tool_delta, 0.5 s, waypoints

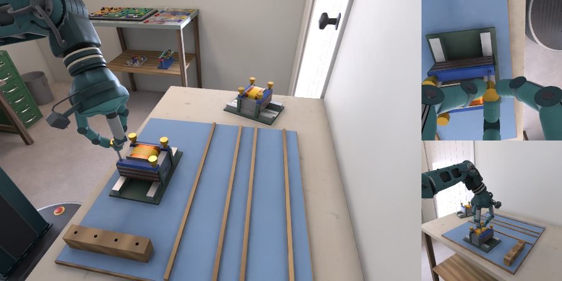R -210 320 390, -6 100 5, -66 -8 75, 11, tips 0 -15 151, 11 7 151, -12 7 151. Base. Camera 455, -2 64 77, 100 3 0

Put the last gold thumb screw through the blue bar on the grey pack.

R500500505500501491489t500519489i477483482m523482481 B500500500
